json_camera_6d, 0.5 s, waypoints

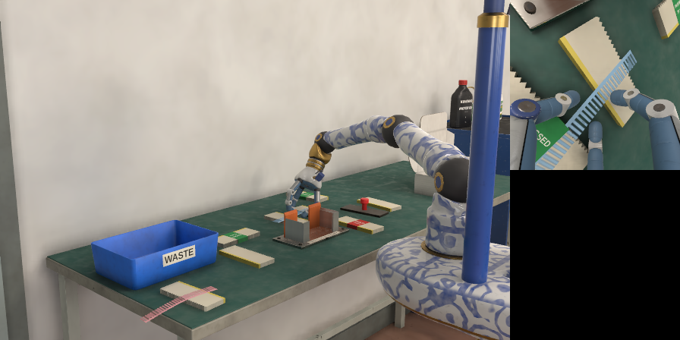R 130 131 1981, -41 88 -21, -89 -35 29, 43, tips 0 -29 146, 26 15 147, -25 15 147. Base. Camera 1387, -1 -98 -21
{"arm": {"position": [0.130, 0.131, 1.981], "rotation": [-0.184, -0.311, -0.932, -0.892, -0.346, 0.291], "gripper": 0.043, "thumb": [0.000, -0.029, 0.146], "index": [0.026, 0.015, 0.147], "middle": [-0.025, 0.015, 0.147]}, "base": [0.000, 0.000, 0.000]}

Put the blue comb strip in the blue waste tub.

{"arm": {"position": [0.130, 0.134, 1.981], "rotation": [-0.184, -0.311, -0.932, -0.891, -0.347, 0.292], "gripper": 0.032, "thumb": [0.000, -0.024, 0.147], "index": [0.019, 0.011, 0.147], "middle": [-0.019, 0.011, 0.147]}, "base": [0.000, 0.000, 0.000]}
